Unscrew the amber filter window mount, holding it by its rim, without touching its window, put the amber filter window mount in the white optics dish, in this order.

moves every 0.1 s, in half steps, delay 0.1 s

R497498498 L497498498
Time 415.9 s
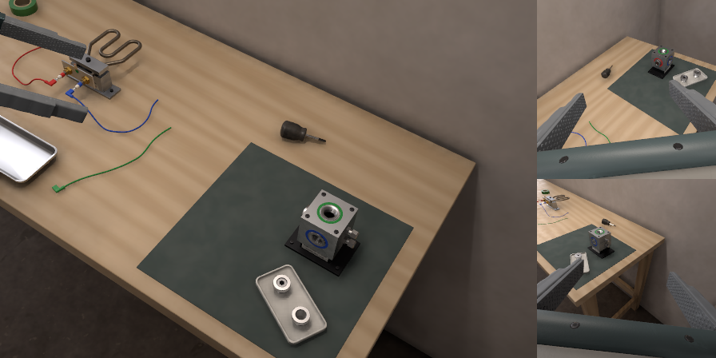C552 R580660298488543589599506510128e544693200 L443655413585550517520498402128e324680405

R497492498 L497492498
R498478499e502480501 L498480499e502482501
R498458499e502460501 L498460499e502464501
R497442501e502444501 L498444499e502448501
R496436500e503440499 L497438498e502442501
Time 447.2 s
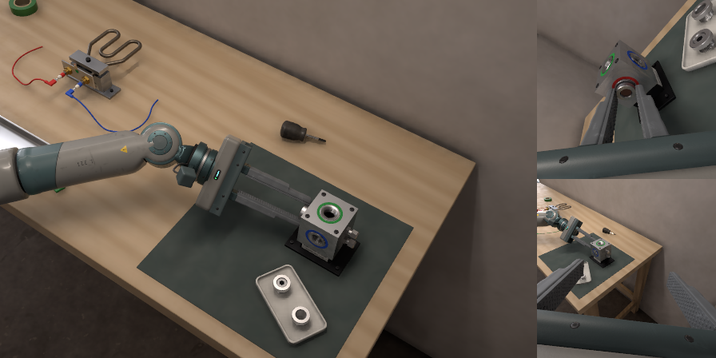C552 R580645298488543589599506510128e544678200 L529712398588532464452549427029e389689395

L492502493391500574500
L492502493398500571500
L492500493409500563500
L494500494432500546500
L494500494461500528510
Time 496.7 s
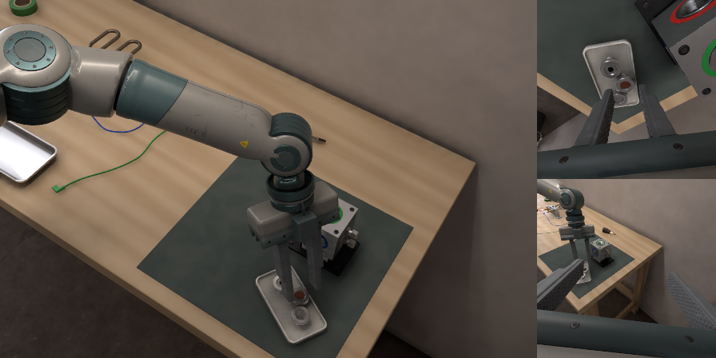C552 R580645298488543589599507510128e544678200 L527713363516593467589500545039e433628391

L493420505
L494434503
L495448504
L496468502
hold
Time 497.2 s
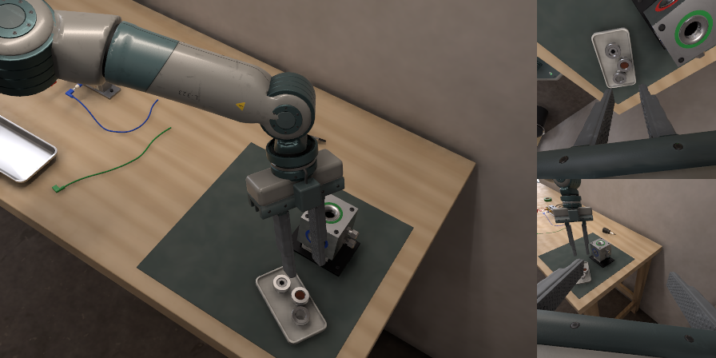C552 R580645298488543589599507510128e544678200 L526698364516593467589500545039e431620392

hold
hold
hold
hold
hold
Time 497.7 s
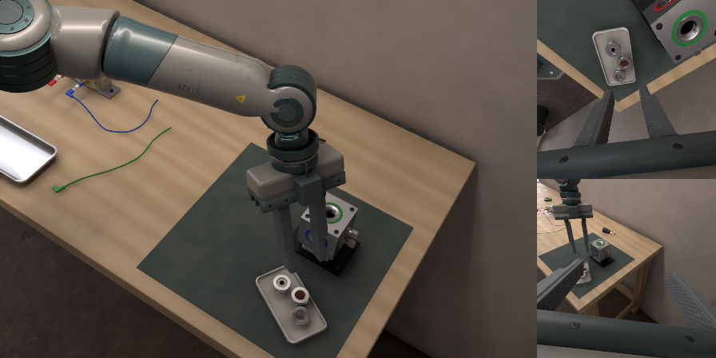C552 R580645298488543589599507510128e544678200 L526697365516593467590500545039e431619392

hold
hold
hold
hold
hold
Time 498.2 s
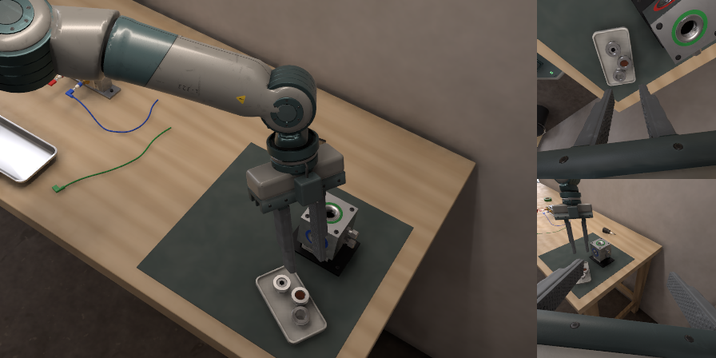C552 R580645298488543589599507510128e544678200 L526697365516593467590500545039e431619392

done
